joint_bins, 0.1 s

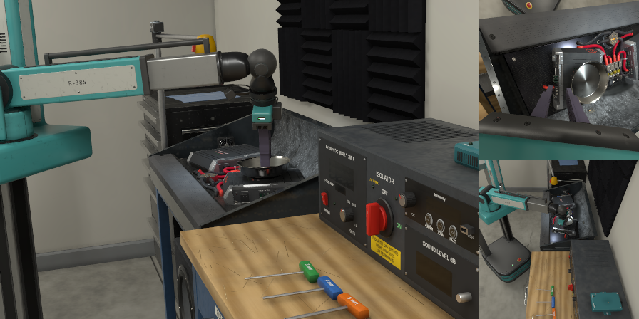R joints -24 93 154 19 -94 3, 626 348 950, -15 28 -95, -36 88 32, 34. Torso joints 649. Camera 1457 -1221 1340, -49 84 -22, 87 49 -5

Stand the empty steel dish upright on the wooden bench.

125 128 126 129 130 126 69 128
